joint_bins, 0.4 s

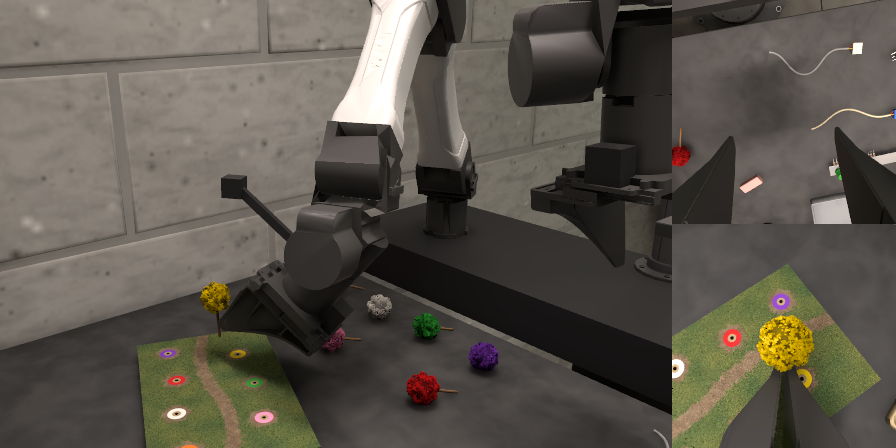R joints 27 32 105 32 128 -95, 484 -242 64, 40 -50 -77, -85 -51 -12, 3. L joints 36 13 88 83 92 33, 274 121 187, -3 7 -100, 7 100 7, 75. Camera 802 340 390, -60 -74 -31, -77 63 -1

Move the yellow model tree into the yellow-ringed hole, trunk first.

136 127 138 122 129 137 8 128 128 128 128 128 128 255
